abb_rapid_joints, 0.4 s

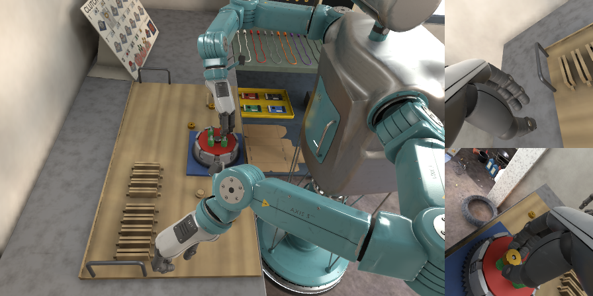R joints 97 23 -87 98 107 -61 -31, 430 20 962, -2 -2 -100, -20 98 -2, 20, tips 15 30 125, 24 65 126, 6 65 125. L joints 128 71 -123 108 62 -65 69, 537 418 970, 0 0 -100, -91 -42 0, 21, tips 15 -29 125, 23 -64 126, 7 -65 126. Torso joints 262. Base. Camera 508 676 1552, -8 -69 -72, -100 4 8
T_ROB_R: MoveAbsJ [97.1,23.5,-87.2,97.8,107.2,-61.2,-31.1], vmax, fine, tool0;
T_ROB_R: g_MoveTo 20.0;
T_ROB_R: Set_thumb [15.2,30.2,124.5];
T_ROB_R: Set_index [24.0,65.3,125.9];
T_ROB_R: Set_middle [5.7,65.0,125.0];
T_ROB_L: MoveAbsJ [127.9,71.3,-123.1,108.4,61.8,-65.0,69.0], vmax, fine, tool0;
T_ROB_L: g_MoveTo 20.8;
T_ROB_L: Set_thumb [15.1,-28.7,124.8];
T_ROB_L: Set_index [23.4,-64.4,125.8];
T_ROB_L: Set_middle [6.9,-64.7,125.6];
Set_torso [261.6];
Set_base [0.0,0.0,0.0];

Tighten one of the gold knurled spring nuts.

T_ROB_R: MoveAbsJ [96.7,23.8,-87.0,98.9,105.4,-60.5,-28.7], vmax, fine, tool0;
T_ROB_R: g_MoveTo 2.5;
T_ROB_R: Set_thumb [15.3,41.3,120.7];
T_ROB_R: Set_index [22.9,58.4,123.6];
T_ROB_R: Set_middle [5.9,61.7,123.6];
T_ROB_L: MoveAbsJ [127.9,71.2,-123.2,108.3,61.8,-64.9,69.0], vmax, fine, tool0;
T_ROB_L: g_MoveTo 21.2;
T_ROB_L: Set_thumb [15.1,-28.9,124.8];
T_ROB_L: Set_middle [6.9,-63.9,125.5];
